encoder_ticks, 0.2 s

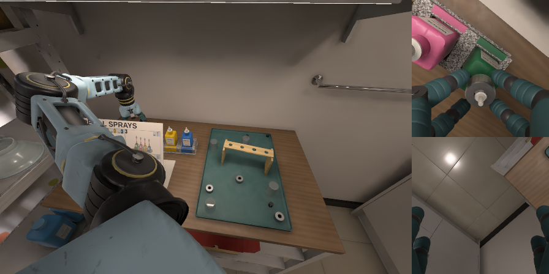R joints 124 31 -109 71 -63 98 128, 536 -188 354, 0 0 -100, 0 100 0, 112, tips 19 -66 131, 19 66 131, -19 66 131, -19 -66 131. L joints 57 114 -87 68 -67 71 124, 165 737 126, -1 0 -100, -99 11 1, 21, tips 18 19 131, 19 -19 131, -19 -19 131, -19 18 131. Torso joints 721. Base. Head 55 43. Camera 100 70 607, 42 60 -68, 82 -58 0
3454,2398,804,2861,1334,3165,3502,112,19,-66,131,19,66,131,-19,66,131,-19,-66,131,2702,3351,1057,2826,1286,2853,3460,21,18,19,131,19,-19,131,-19,-19,131,-19,18,131,721,0,0,2048,2672,2538

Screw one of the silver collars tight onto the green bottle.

3454,2399,804,2862,1334,3165,3502,112,19,-66,131,19,66,131,-19,66,131,-19,-66,131,2699,3351,1058,2826,1288,2852,3478,22,19,20,131,19,-19,131,-19,-19,131,-19,18,131,721,0,0,2048,2672,2538
